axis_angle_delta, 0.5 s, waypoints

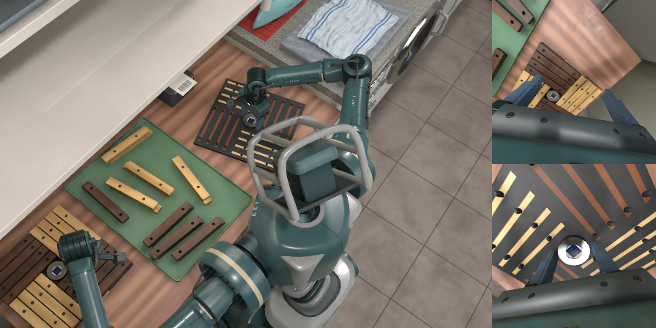R 442 -308 883, 1 0 -100, 99 -14 1, 62. L 321 432 1058, 0 0 -100, -53 85 0, 110. Base. Camera -206 563 2399, 31 -41 -86, -73 -68 6

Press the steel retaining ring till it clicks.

right position: 0.0 0.0 1.0
base: 0.0 0.0 0.0
